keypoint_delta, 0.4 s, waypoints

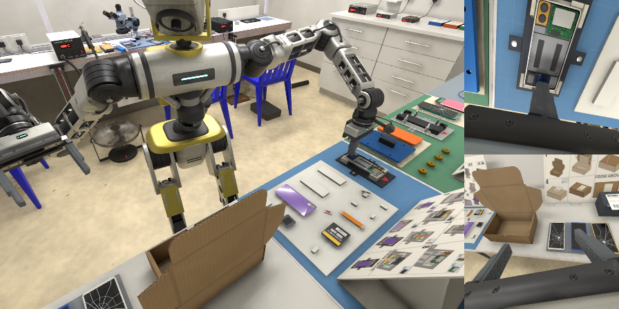R -350 358 364, 65 52 -55, -62 -5 -78, 110. L 437 569 744, 0 100 -1, -81 0 -59, 0. Base. Camera 609, 0 62 79, 100 0 0

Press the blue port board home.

L503500496496500498503500503 B500500500
